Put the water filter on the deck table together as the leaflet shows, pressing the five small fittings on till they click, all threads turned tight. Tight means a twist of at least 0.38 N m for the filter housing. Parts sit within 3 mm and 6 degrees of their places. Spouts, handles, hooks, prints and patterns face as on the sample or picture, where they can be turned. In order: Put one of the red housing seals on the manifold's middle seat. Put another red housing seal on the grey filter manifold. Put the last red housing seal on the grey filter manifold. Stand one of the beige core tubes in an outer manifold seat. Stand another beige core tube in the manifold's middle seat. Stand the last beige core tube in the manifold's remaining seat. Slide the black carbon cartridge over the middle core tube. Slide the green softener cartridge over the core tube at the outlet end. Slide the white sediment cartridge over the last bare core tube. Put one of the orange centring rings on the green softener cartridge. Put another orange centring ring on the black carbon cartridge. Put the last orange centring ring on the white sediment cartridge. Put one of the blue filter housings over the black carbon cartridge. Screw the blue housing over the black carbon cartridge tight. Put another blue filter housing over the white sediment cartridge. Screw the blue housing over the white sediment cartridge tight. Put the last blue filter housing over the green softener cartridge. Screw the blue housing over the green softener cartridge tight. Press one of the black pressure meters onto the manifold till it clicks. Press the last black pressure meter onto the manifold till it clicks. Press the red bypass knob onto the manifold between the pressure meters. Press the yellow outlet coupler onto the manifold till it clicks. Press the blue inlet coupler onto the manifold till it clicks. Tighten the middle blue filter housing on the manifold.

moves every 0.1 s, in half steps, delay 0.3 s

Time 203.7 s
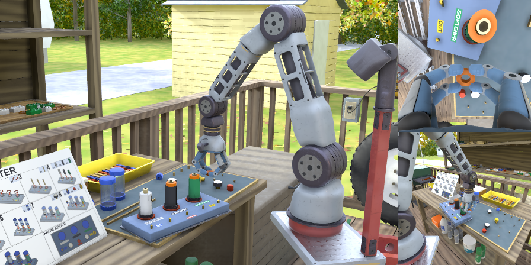C514 R510637651500600500412499547008t519491631i518515630m482516631r482486630e562506610

R419500417
R416504418
R416504418
R416506418
R419508421
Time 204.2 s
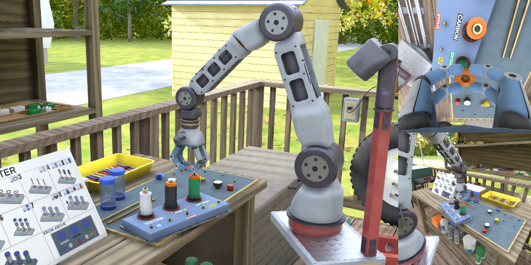C514 R491629632500600501412500547008t519491631i518515630m482516631r482486630e558506602

R429510430
R440508442
R460506461
R476502476
R489500488
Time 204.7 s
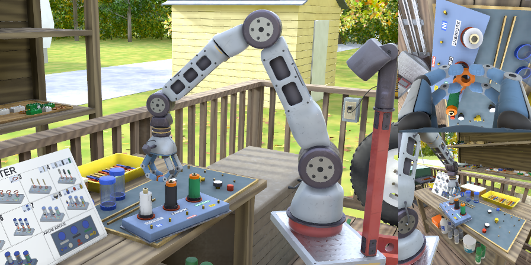C514 R470631611500600501412500547008t519491631i518515630m482516631r482486630e544510597

R493500496
hold
hold
hold
hold
